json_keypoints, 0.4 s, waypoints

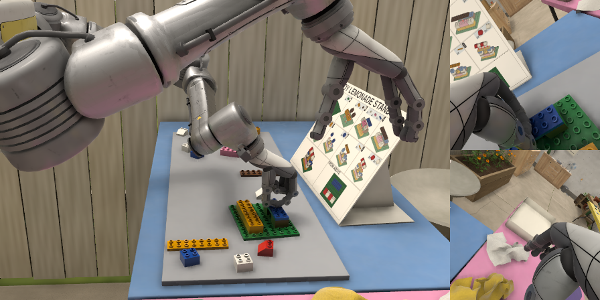R 687 -399 351, 0 0 -100, 100 0 0, 104, tips 9 -10 133, 25 112 135, 7 113 135, -11 113 131. L 662 -26 46, 2 0 -100, -99 -15 -1, 0, tips 19 -45 119, 20 -55 120, 7 -47 72, -11 -44 63. Base. Camera 447 -999 538, 9 94 -34, 100 -8 2
{"right": {"points": [687.5, -399.4, 471.4, 625.6, -399.3, 351.4, 749.3, -399.2, 351.4], "thumb": [8.8, -10.0, 133.1], "index": [24.9, 112.3, 134.9], "middle": [6.5, 112.7, 135.3], "ring": [-11.4, 113.1, 131.3]}, "left": {"points": [659.7, -26.0, 166.5, 651.7, -27.8, 46.3, 671.5, -24.8, 46.6], "thumb": [19.0, -45.3, 119.4], "index": [20.2, -54.6, 120.5], "middle": [7.0, -47.0, 71.7], "ring": [-10.6, -44.3, 63.3]}, "base": [0.0, 0.0, 0.000]}

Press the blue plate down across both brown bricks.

{"right": {"points": [690.8, -400.3, 469.7, 628.7, -400.2, 349.9, 752.4, -400.1, 349.6]}, "left": {"points": [660.6, -27.4, 167.1, 650.8, -28.9, 47.1, 670.6, -25.9, 47.1], "thumb": [19.1, -44.3, 122.5], "index": [20.2, -54.6, 123.6], "middle": [7.0, -47.0, 80.7], "ring": [-10.6, -43.5, 71.4]}, "base": [0.0, -0.2, 0.000]}
